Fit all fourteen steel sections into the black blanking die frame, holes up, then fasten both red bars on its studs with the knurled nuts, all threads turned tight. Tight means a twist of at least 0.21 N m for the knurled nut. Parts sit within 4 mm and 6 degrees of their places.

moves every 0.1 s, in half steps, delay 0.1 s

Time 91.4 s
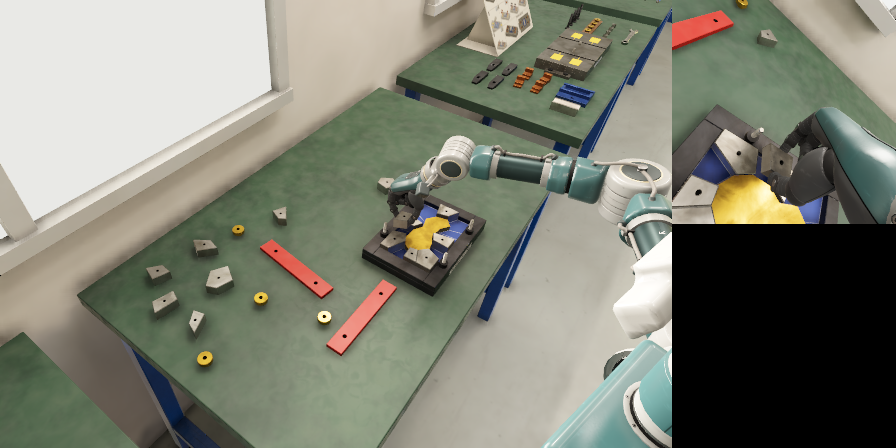C543 R546690460506600496421508561015t515526624i515568625m507545563r490543556l478541551e634627407

hold
R500500496
R502506496
R502512496
R502516496500502500500
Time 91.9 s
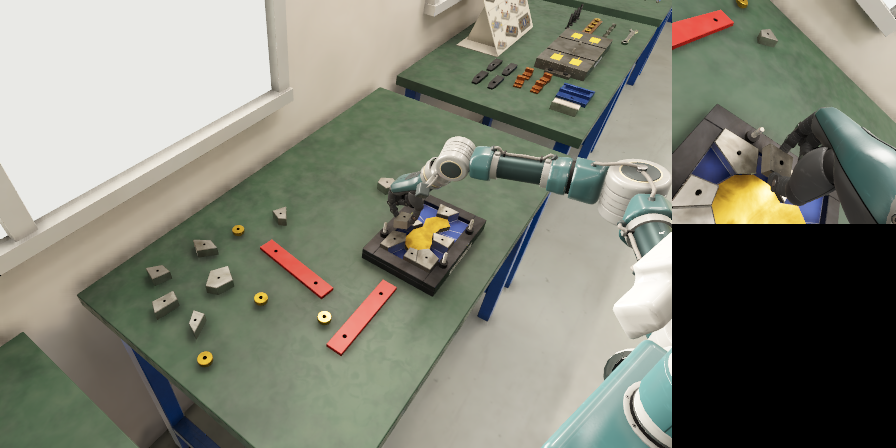C543 R547691460506600496421508561015t515526624i515568625m507545563r490543556l478541551e634628407

R500514496
R502514496
R502512496
R502508496
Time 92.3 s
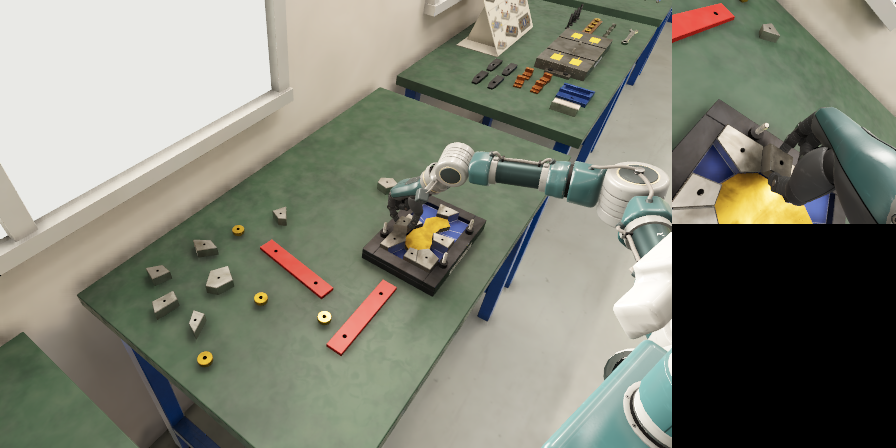C543 R547694460506600495422508562015t515526624i515568625m507545563r490543556l478541551e634629407

R498504498
R494500500
R494500500
R498502498
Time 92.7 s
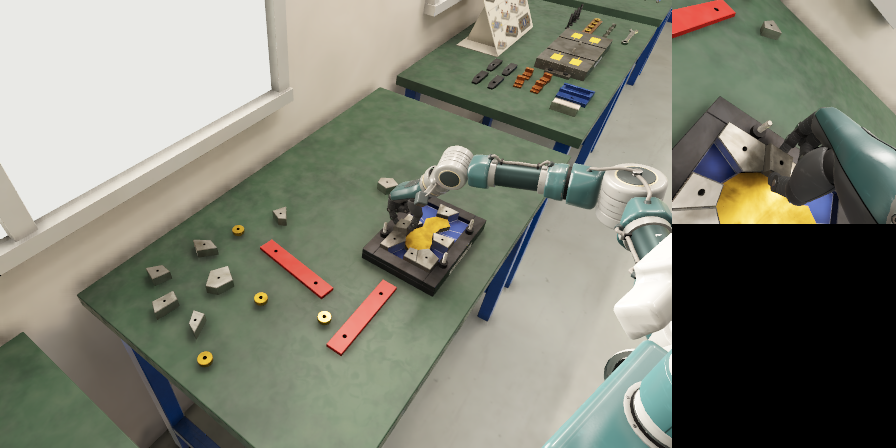C543 R547696460506600495422508562015t515526624i515567625m507545563r490543556l478541551e633630407

R498504498
R500506496
R500506496
R500506496
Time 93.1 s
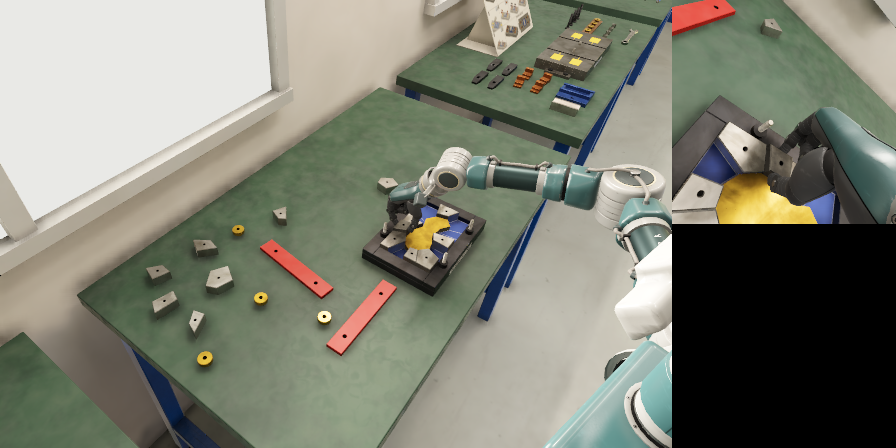C543 R547697460506600495422508562015t515526624i515567625m507545563r490543556l478541551e633630407

R500504496t500510498i502490498
Rt500501500i500500501
Rt500499500i500501500
Rt500499500i500502500
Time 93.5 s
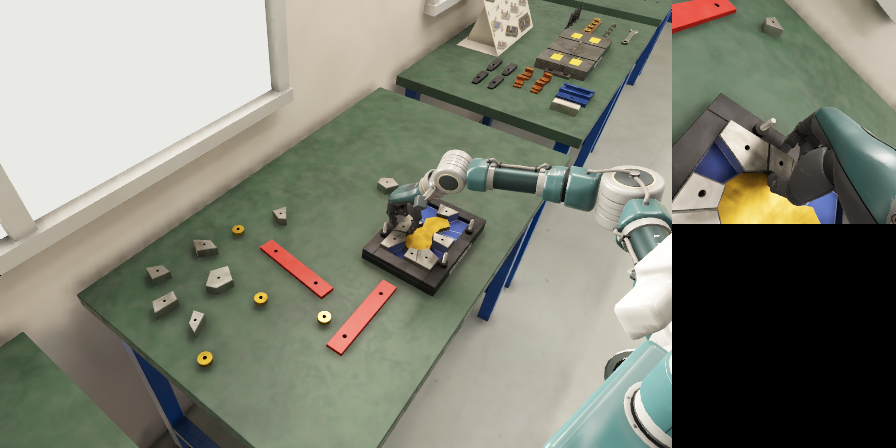C543 R547698460506600496422507562017t515525625i515567625m507545563r490543556l478541551e633631407

Rt500499499i500502499
Rt500498500i500503500
Rt500496500i500506500m500499504r500500503l500499501
Ri500507500m500500506r500499504l501498505
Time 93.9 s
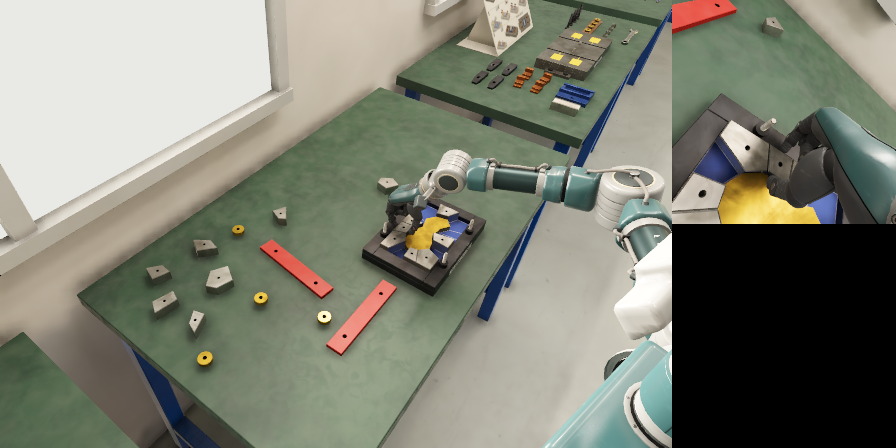C543 R547699460506600496422507562020t515522624i515570625m507545563r490543556l478541551e633631407

Rt500498500i500507501m500500506r500498507l500499504
Rm500500506l500499503
Ri500504501m500499505r500501503l500500502
Rr500500502
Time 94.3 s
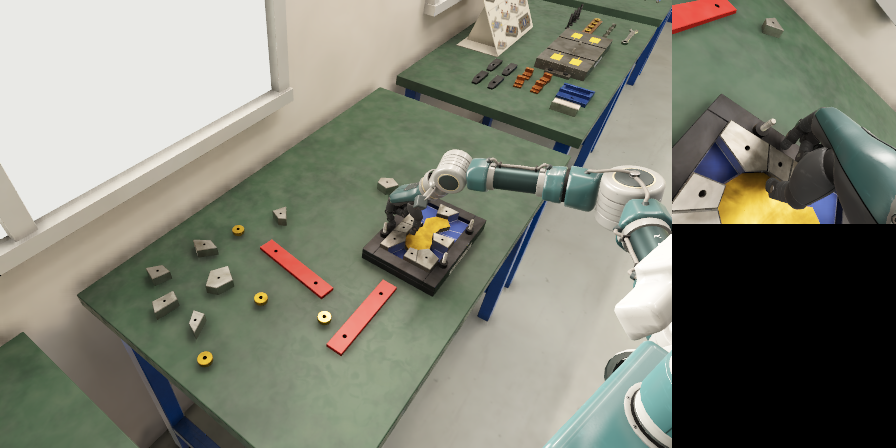C543 R547698460506600496422507562025t514519624i515575625m507544571r490541563l478539556e633631407

Rr500500502l501500502
Ri500502500
Rr500499501l500500502
R500494498l500500502
R500482498
R500464498i500499500m500500501
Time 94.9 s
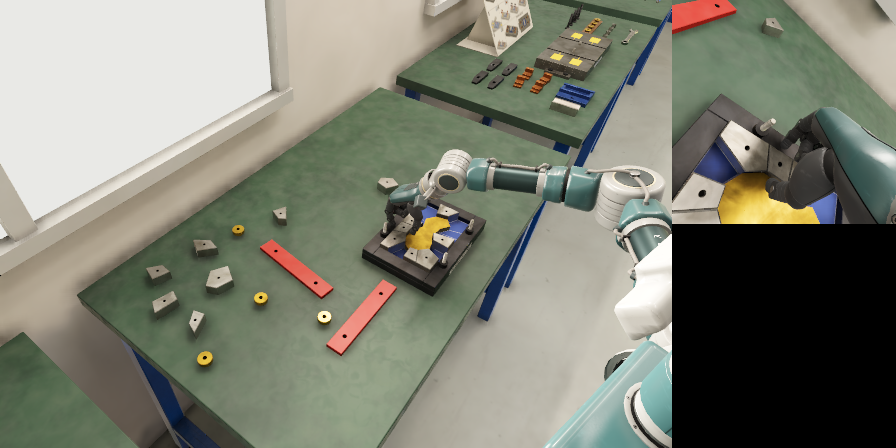C543 R547698460506600496422508562026t514519624i515576626m507544574r490540566l478539559e633631407

R500446496i500498500
R500438496i500497500
R500436496
R500444496e502478500
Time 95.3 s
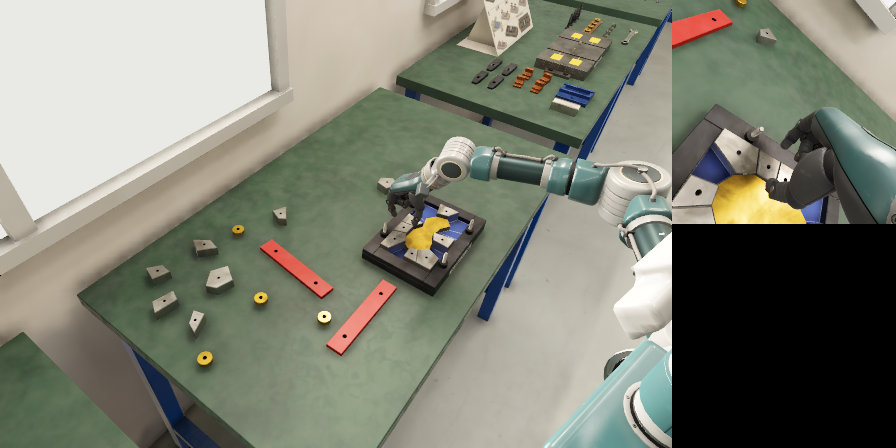C543 R547689460506600496422507562025t514519624i515575626m507544574r490540566l478539560e634628407

R500454498e502478500
R500472498
hold
R498496496
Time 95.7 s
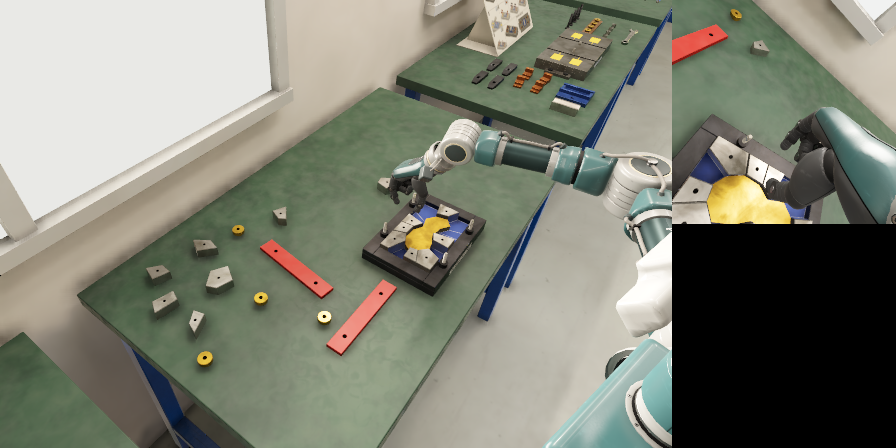C543 R547680460506600496422508562025t514519624i515574626m507544574r490540566l478539560e635624407

hold
hold
B501500503
R500498498 B505499513
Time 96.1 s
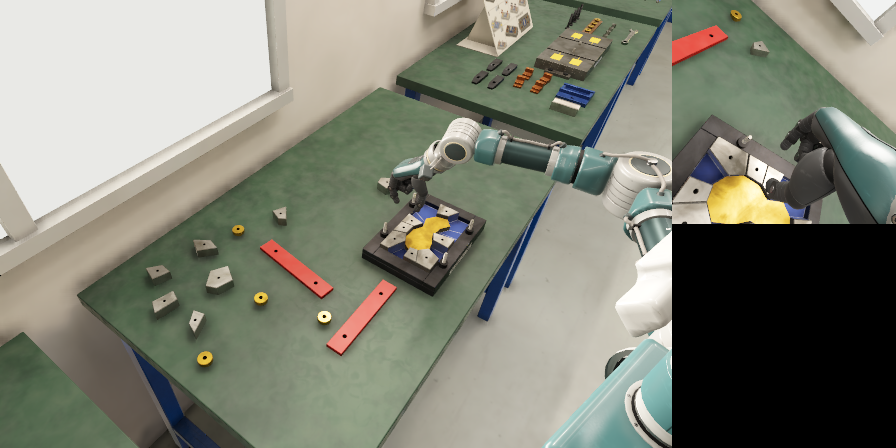C543 R547679460506600495422508562025t514519624i515574626m507544574r490540566l478539560e634624407

B510499529
B515499545
B520500557
B523500566
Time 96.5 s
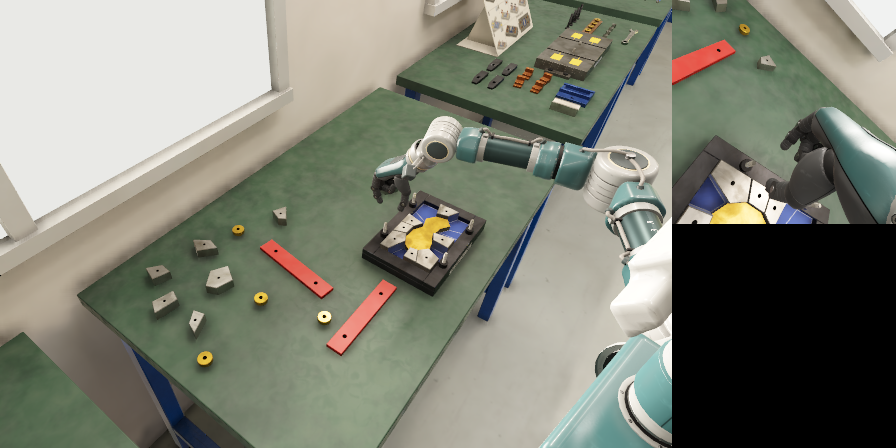C543 R533679460506600496417507556025t514519624i515574626m507544574r490540566l478539560e624624413

B525500573
B526499577
B526499576
B525500572
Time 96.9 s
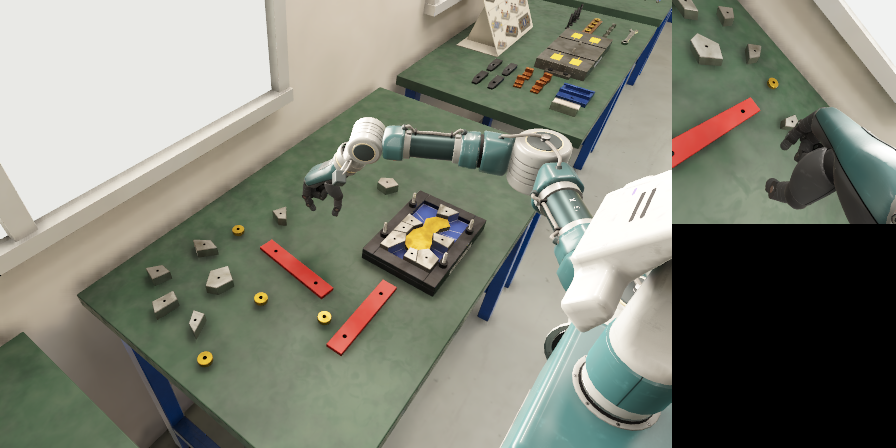C543 R492679452507600497408508538025t514519624i515574626m507544574r490540566l478539560e591624425

B522500566
B519500556
B514499544
B510499529
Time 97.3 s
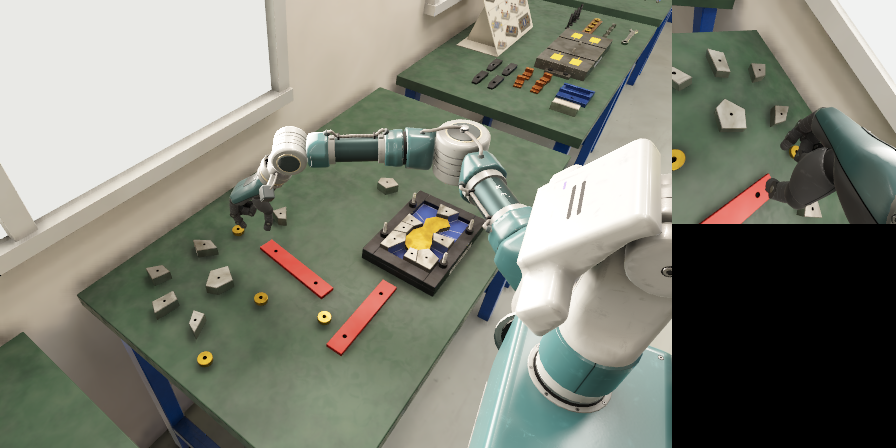C543 R456679438508600499402508519025t514519624i515574626m507544574r490540566l478539560e559623430

B505500514
hold
hold
hold
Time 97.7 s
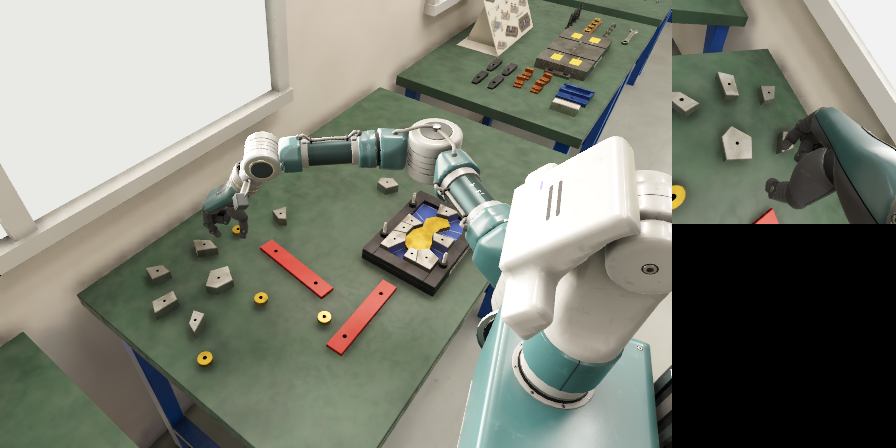C543 R447679433508600499401508514025t514519624i515574626m507544574r490540566l478539560e550623431

hold
hold
hold
hold
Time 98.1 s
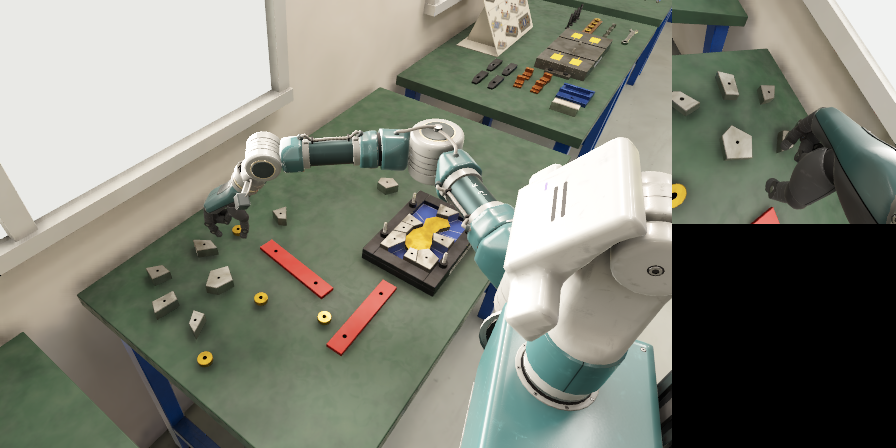C543 R447679433508600499401508514025t514519624i515574626m507544574r490540566l478539560e550624430

R492498497498508502500t501499500i500502500
R478498497496516502500t501496500i500505500
R456498495492532504500t500496500
R435500494490546507500
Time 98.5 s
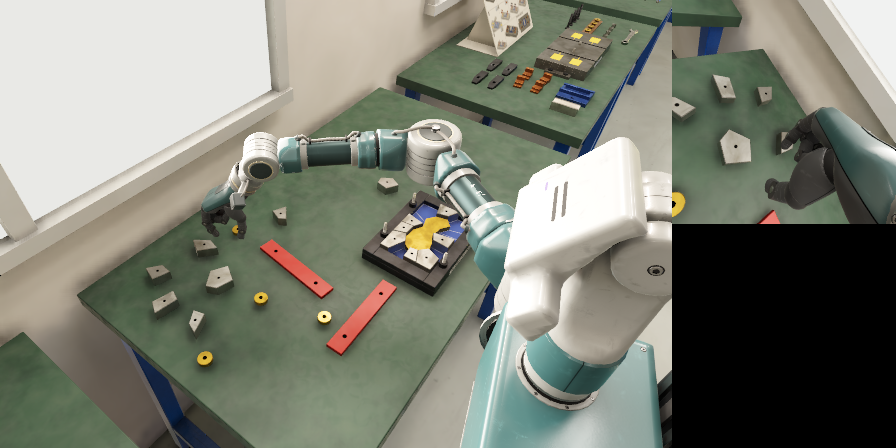C543 R445679433507600497402507519027t515518624i515576626m507544574r490540566l478539560e548624430

R419510493489558511500
R411520492489566513500
R407536490491570515500e407518450
R407548490493570516500e404524440
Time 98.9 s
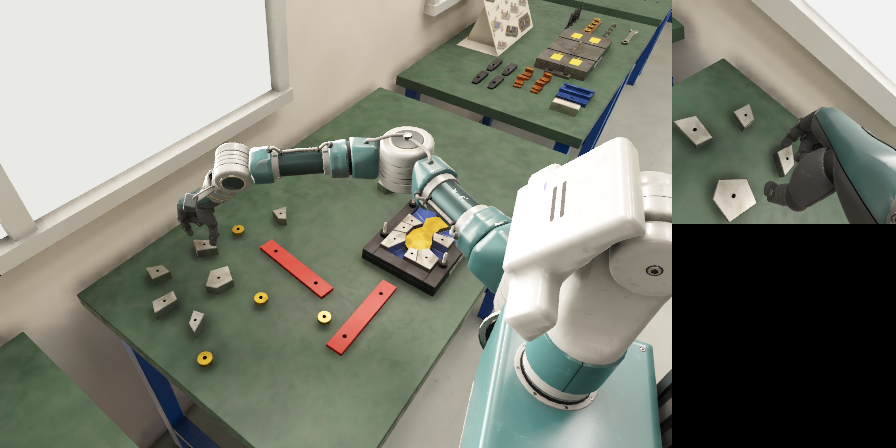C543 R429682432498599488416505554031t515515624i515579626m507544574r490540566l478539560e534625424

R415556489495564518500e410534434
R427550493497556516500e419540429
R449532493499540512500e434528438
R470524494501526508500
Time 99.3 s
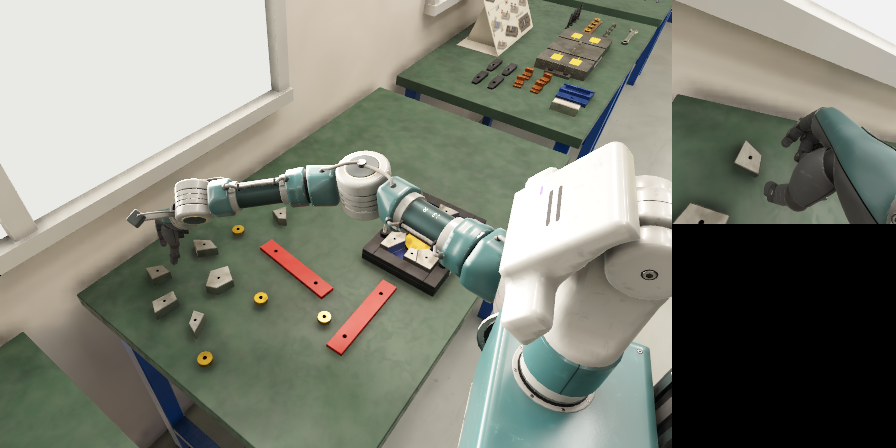C543 R410692430481597487448501586031t515515624i515579626m507544574r490540566l478539560e516631411

R488510497
hold
hold
hold
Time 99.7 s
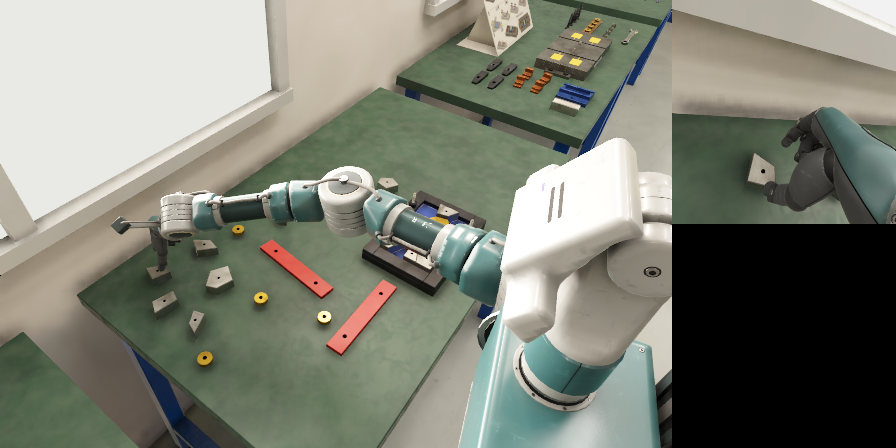C543 R406695430476597489458500591031t515515624i515579626m507544574r490540566l478539560e510633406

R493502482
R486506471
R488522475
R499534490
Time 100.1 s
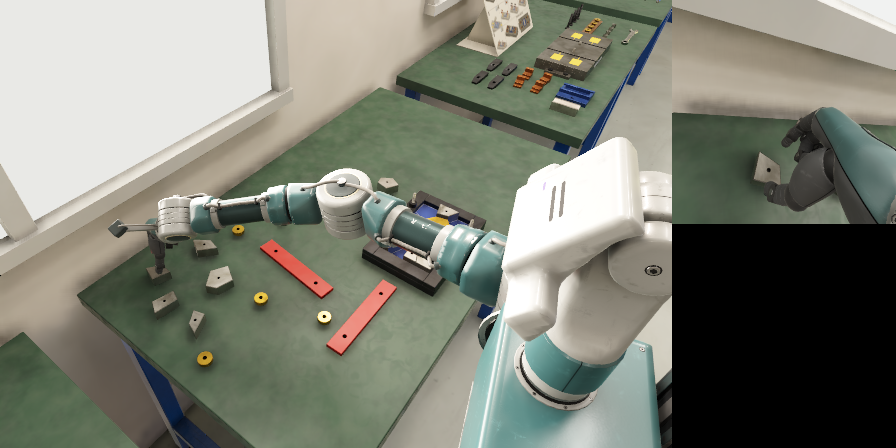C543 R404696428476597489458500591031t515515624i515579626m507544574r490540566l478539560e509634404

R504538498
R504526500
R502516496
R502508496
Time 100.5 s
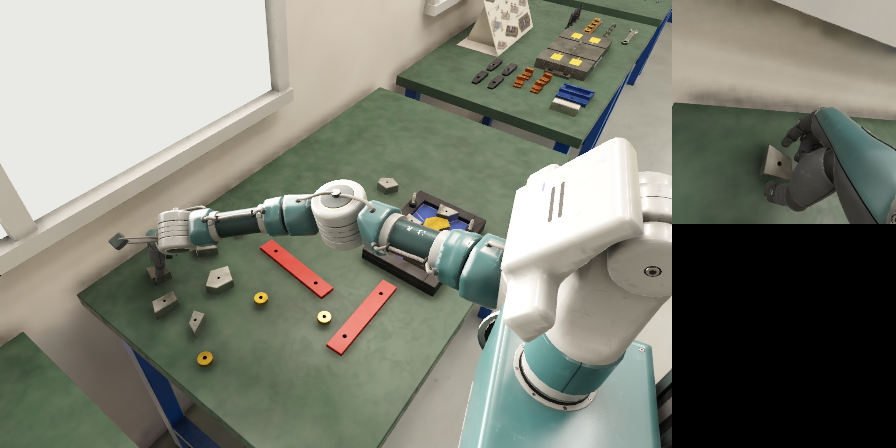C543 R404703427476597489458500591031t515515624i515579626m507544574r490540566l478539560e508638402

hold
hold
Rt500504500i500497500
Rt500506500i500495500
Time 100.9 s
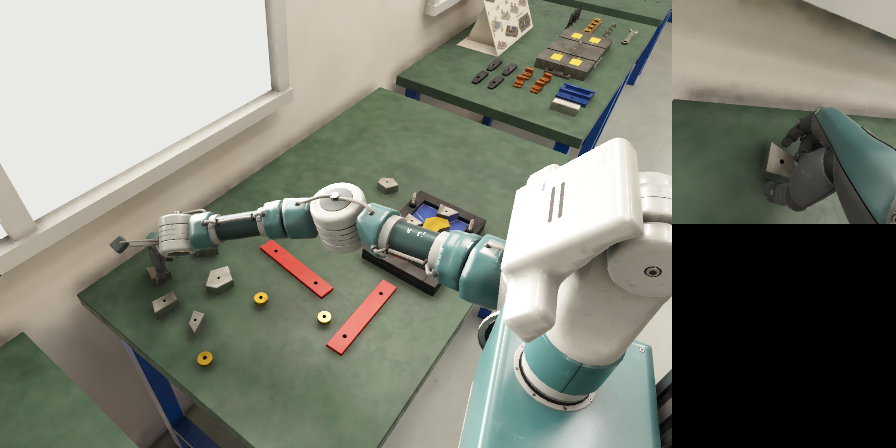C543 R403704427476597489458500591031t515515624i515579626m507544574r490540566l478539560e507639401

Rt500506500i500495500
Rt500504500i500494500
Rt500504500i500494500
Rt500504500i500494500
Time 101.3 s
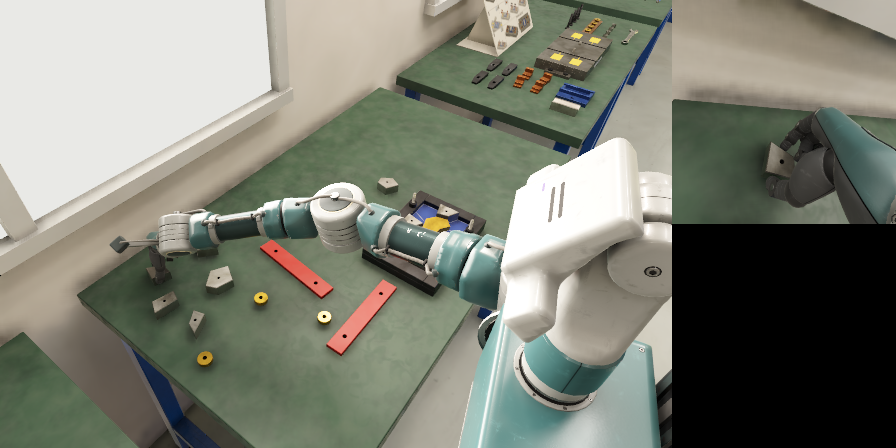C543 R403704427476597489458500591021t515522624i515572626m507544574r490540566l478539560e507639401

Rt500504500i500499500
Rt500503499i500495499
Rt501510498i502487497m500500498r500501498l501500498
Rt502518495i503480494m500500497r500500497
Rt502520494i503478493m500500497r500500497l501500497
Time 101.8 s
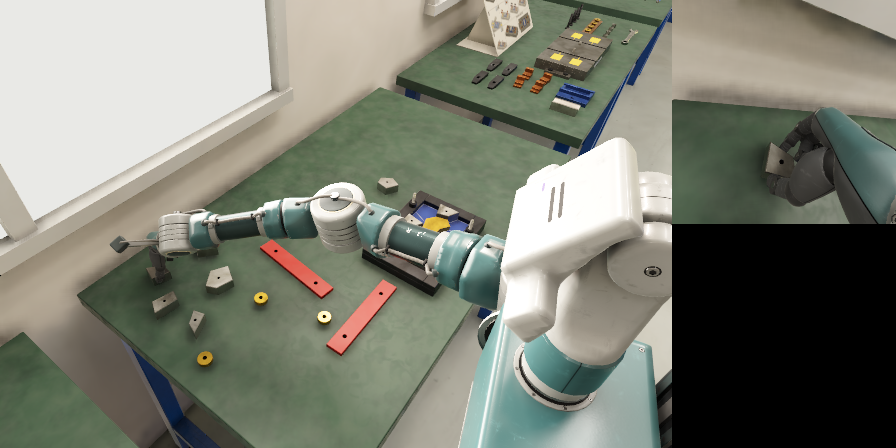C543 R403704427476597489458500591017t515524624i515569626m507544573r490540565l479539559e507639401

Rt502521494m500500497r500500497
Rm500500497r500500497l501500498
Rm500500497r500500497l500500498
Rm500500497r500500497l500500498
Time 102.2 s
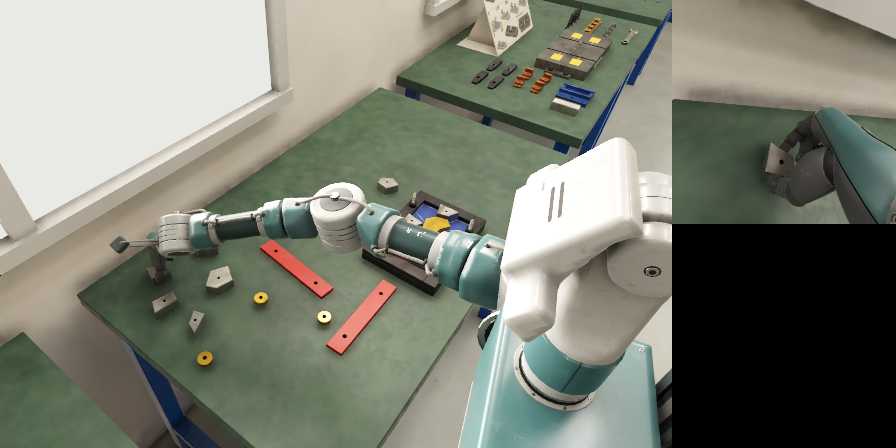C543 R403704427476597489458500591016t515525624i515568625m507544569r490540561l479539556e507639401

hold
Rm500500497r500501498l500501498
R504498496
Rm500500497r500501498l500501498
hold
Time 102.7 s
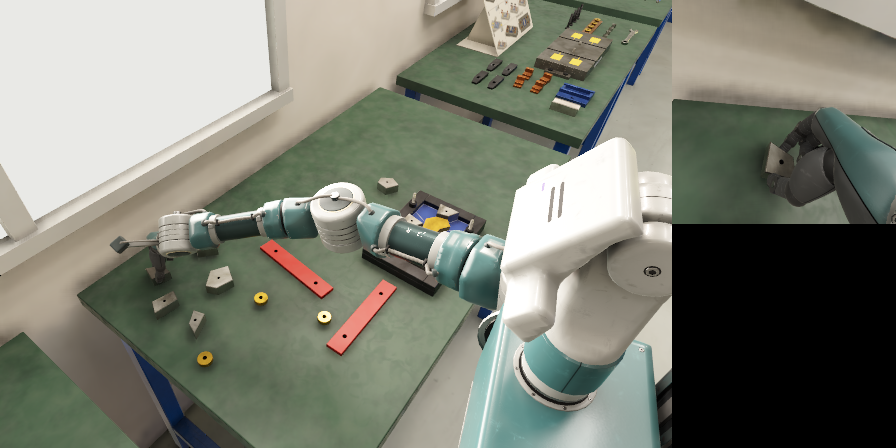C543 R404704427476597489458500591016t515525624i515568625m507544565r490541558l479541553e507639401

R504496498
Rm500501499r499501499l500501499
hold
R504490498
R506480498
R516462497500498500500
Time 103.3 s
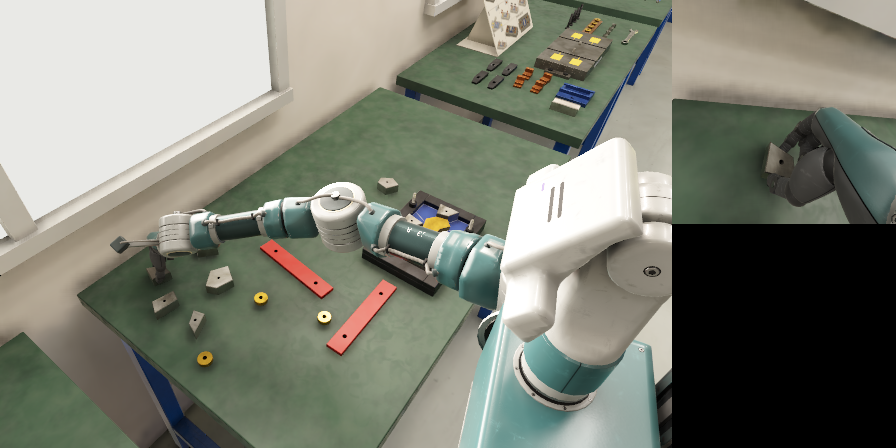C543 R404704427476597489458500591017t515525624i515568625m507545563r490542556l478542551e508639402

R534448496500494500500e535464546
R560448498500490500500
R588464498502486498500
R604480499502484496500
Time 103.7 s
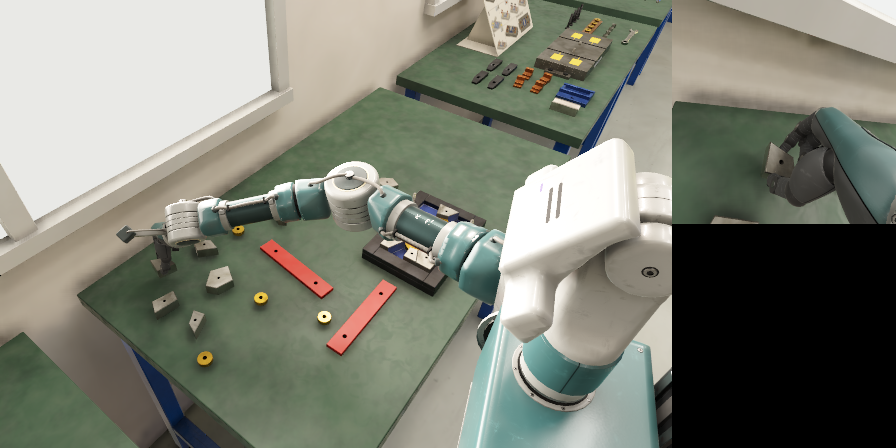C543 R410696426477597489455500589017t515525624i515568625m507545563r490542556l478542551e515632411

R610492499502484496500
R610496497500482496500e602486556
R612498497500482496500e603486548
R612498497502482496500e605486539
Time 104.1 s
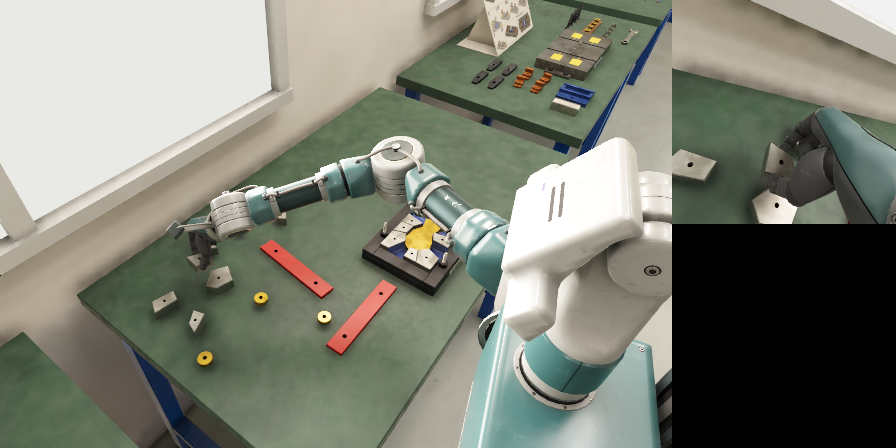C543 R432694427480597488445499584017t515525624i515568625m507545563r490542556l478542551e536629425

R610502497502482496500
R596510498502484498500
R576524497502486498500
R550530497500490498500
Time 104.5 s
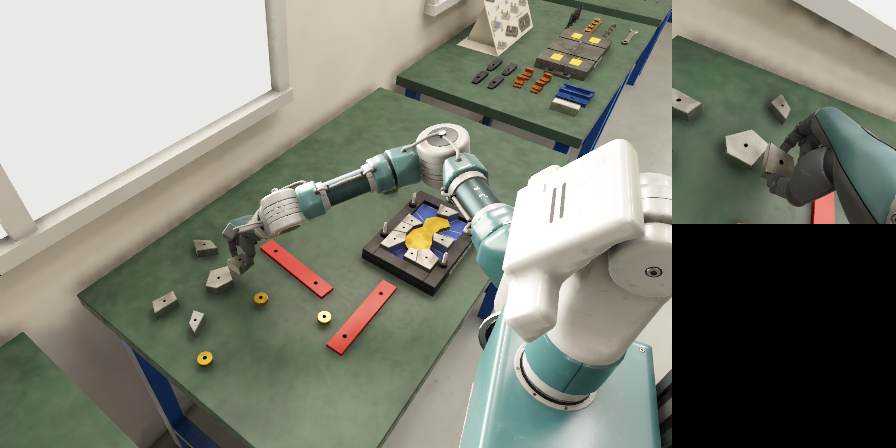C543 R454694427483598487436499576017t515525624i515568625m507545563r490542556l478542551e557627432

R524526496
R510518497
hold
hold
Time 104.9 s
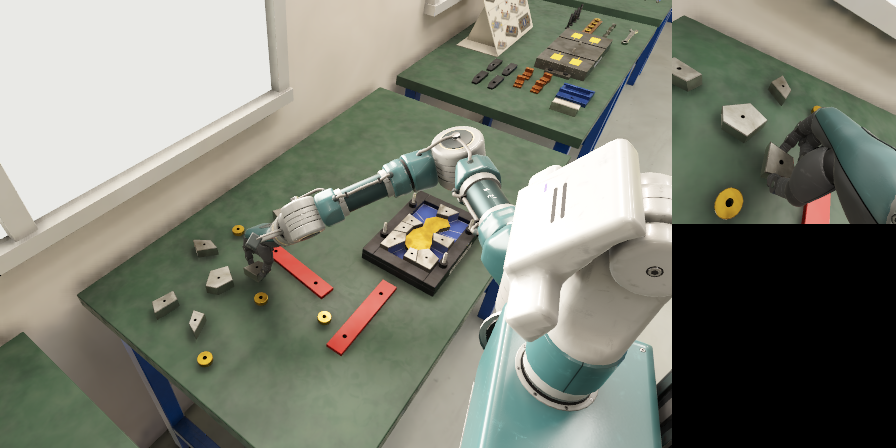C543 R461700427484598486432499573017t515525624i515568625m507545563r490542556l478542551e563629433

hold
R502504498
R502512498498500502500
R502514498496500504500
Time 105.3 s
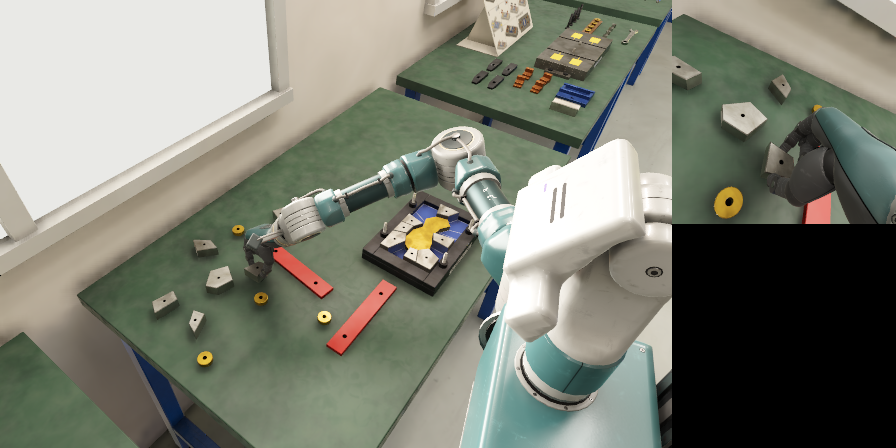C543 R461701427484598486432499574017t515525624i515568625m507545563r490542556l478542551e563629433

R502510500496500504500
R504506500
R502506498498500502500t501516496i503484496r500501500
Rt500505499i501495499
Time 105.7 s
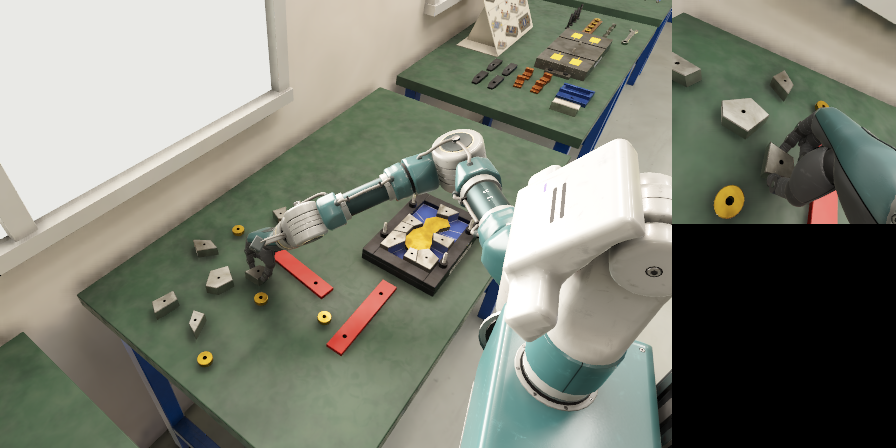C543 R461704427482597484432500573017t515525624i515568625m507545563r490542556l478542551e564631433

Rt500499500i500501500r500499500
Rt500499500i499501500r500499500
Rt500498500i499501500
Rt500498500i500502500
Rt500496500i500505500m500500502r500500501l500499501
Rm500499506r500499504
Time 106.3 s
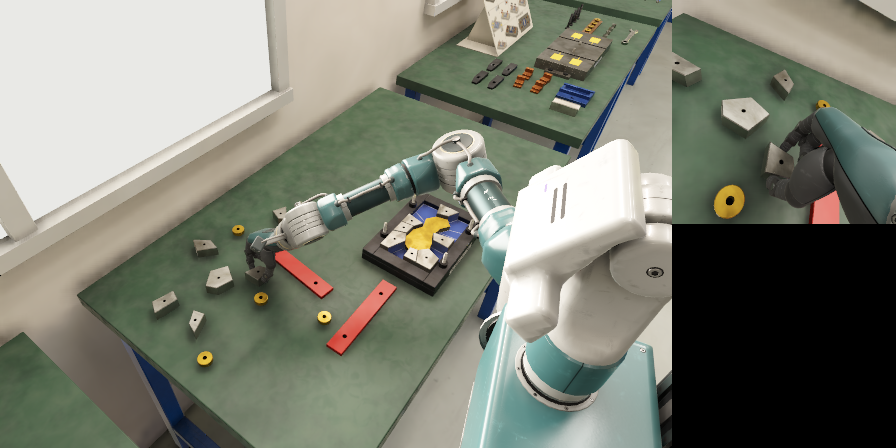C543 R461704427482597484432500574021t515522624i515571625m507545563r490541556l478542551e564631433

Rl501498505
Rm499500506r500499507l501499504
Rm499500506
Rr500500504l501499503
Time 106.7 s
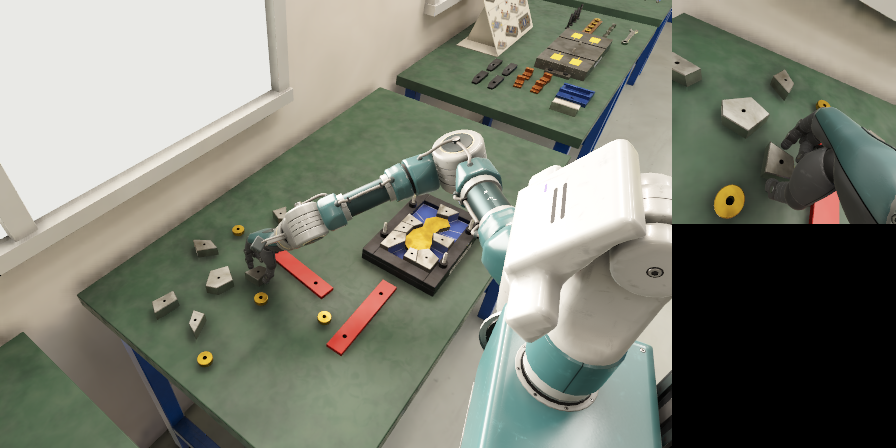C543 R461704427482597484432500574026t515519624i515575626m507544569r490540561l478540555e564631433

Rm500500502
Rm500500501r500500502l500499502
Rl500500502
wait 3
R500500498
hold
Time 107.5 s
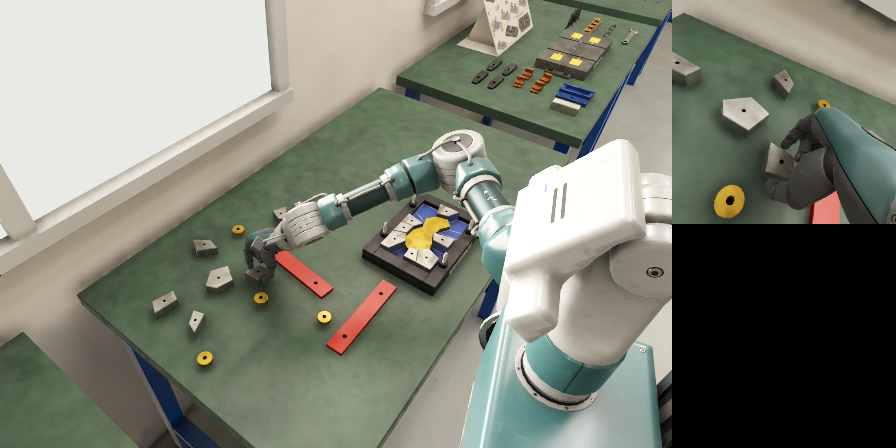C543 R461704427482597484432500574026t515518624i515576626m506543574r490540566l479539559e564631433

hold
hold
R500486496t500494500i500505500
R496472494502496500500t500489500i500511500
R477456487504482498500t500489500e484480499
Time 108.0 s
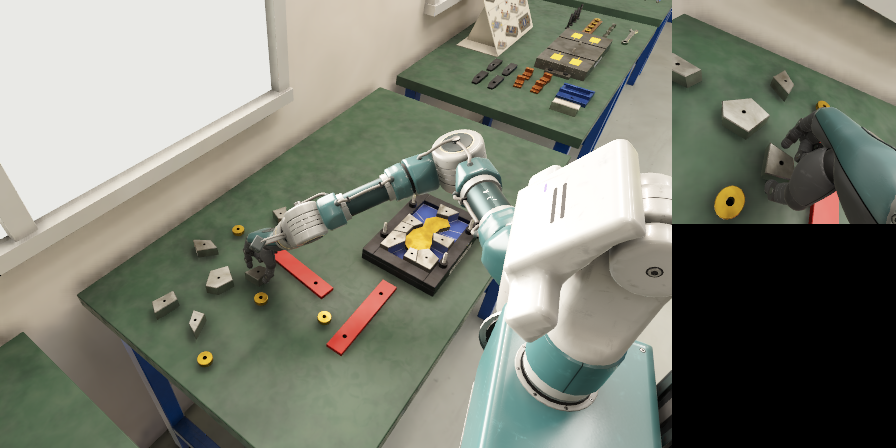C543 R460703427482597484432499573031t515515624i515579626m506544574r490540566l479539559e564631433

R457454479506466496500e470472498
R430464468508446494500
R413482459509432491500
R405492454514426493500
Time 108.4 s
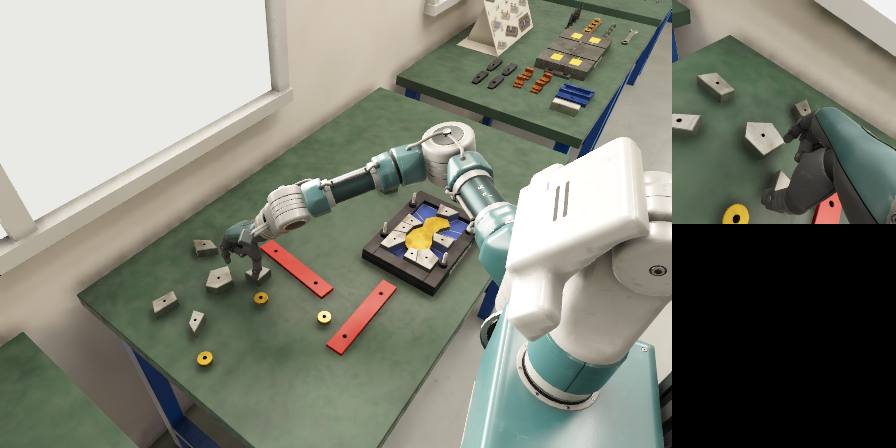C543 R450695422490598484414500551044t515506624i515587626m506544574r490540566l479539559e557626432

R405496454514426497500
R407498454514426499500
R407498454514424501500
R411498454514426503500
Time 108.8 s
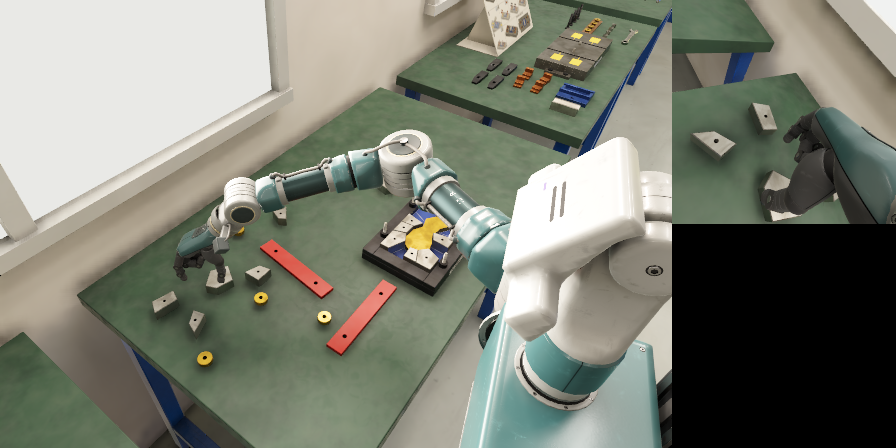C543 R430695414500600491400500500044t515506624i515587626m506544574r490540566l479539559e537627426

R417498457512432505500
R440500466510446505500
R462500476506464504500
R483498489504482502500
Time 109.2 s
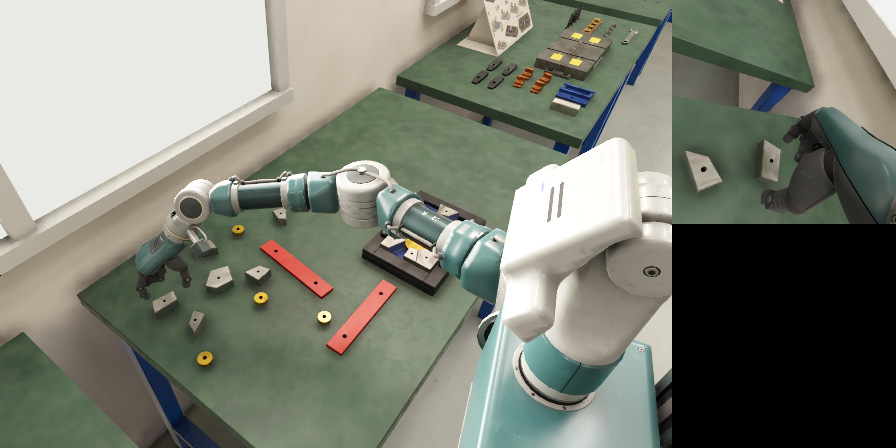C543 R415695406500600499409499458044t515506624i515587626m506544574r490540566l479539559e518635413

hold
R502498498
R502498498
hold
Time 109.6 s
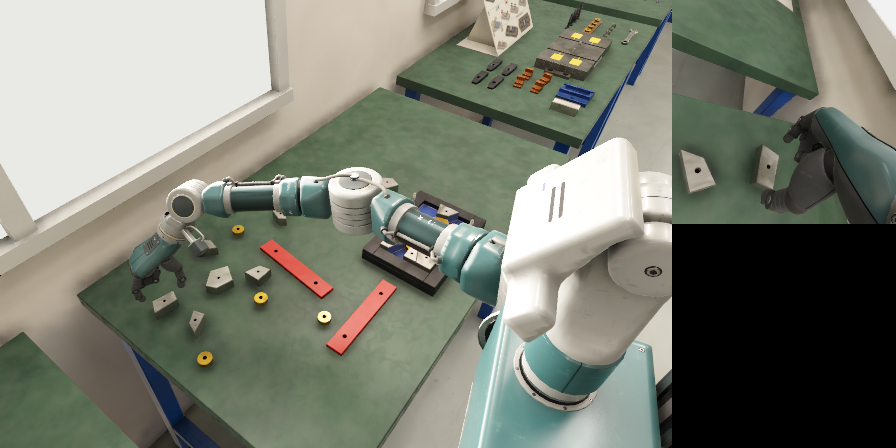C543 R413695406499600500412499453044t515506624i515587626m506544574r490540566l479539559e514636409

R502506496
R504514498502500502500
R504526498
R504534498
R502534496
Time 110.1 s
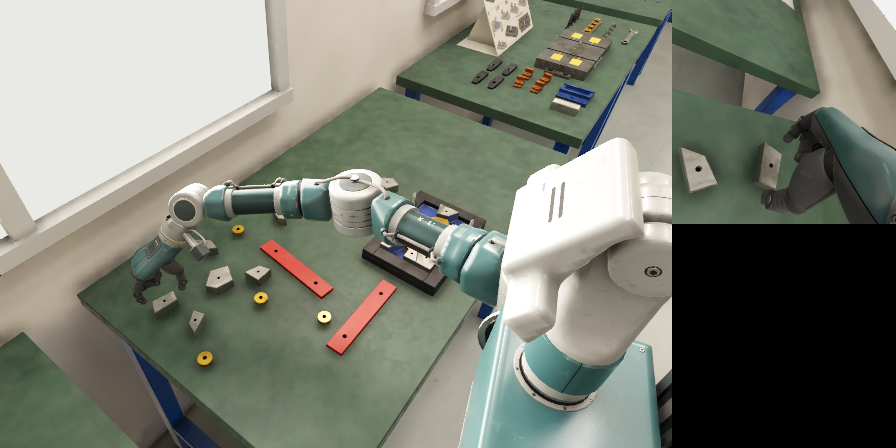C543 R413698406499600500411499454044t515506624i515587626m506544574r490540566l479539559e514637409

R502526498
R502512498
hold
hold
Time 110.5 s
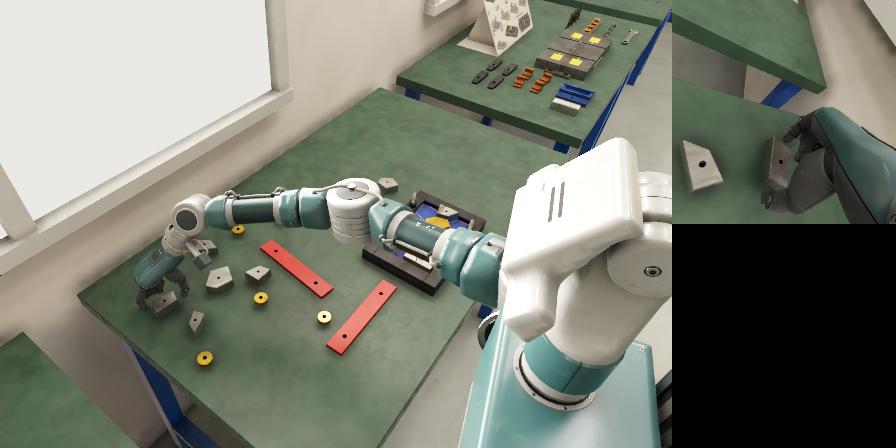C543 R413704406499600500411499454044t515506624i515587626m506544574r490540566l479539559e514641408

Rt500503500i500499500
Rt500506500i500496500
Rt500506500
Rt500505500i500496500
Ri500495500
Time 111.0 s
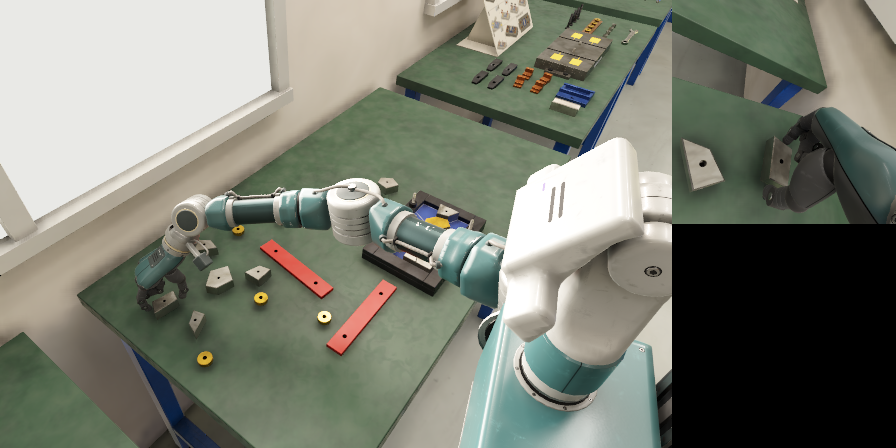C543 R413704406499600500411499453036t515512624i515583626m506544574r490540566l479539559e514641408

Rt500503500i500495500
Rt500503500i500495500
Rt500504500i501500500
Ri500501500
Rt501502500i501496500
